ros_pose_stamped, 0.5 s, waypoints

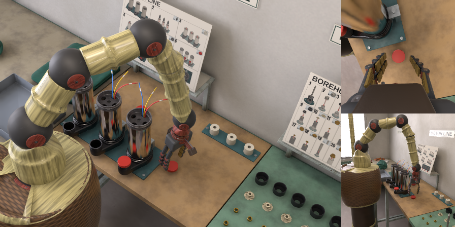R 487 -194 69, 3 16 -99, 97 -22 -1, 74. Base. Camera -481 -851 1594, 56 39 -73, 60 -80 4
pose: {position: {x: 0.4871, y: -0.1945, z: 0.0689}, orientation: {x: -0.780, y: -0.620, z: -0.059, w: 0.053}}
gripper: {position: 0.0738}
base: {forward: 0.0000, left: 0.0000, turn_left: 0.000}

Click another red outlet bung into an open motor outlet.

pose: {position: {x: 0.4871, y: -0.1945, z: 0.0349}, orientation: {x: -0.783, y: -0.617, z: -0.059, w: 0.050}}
base: {forward: 0.0002, left: 0.0007, turn_left: 0.000}
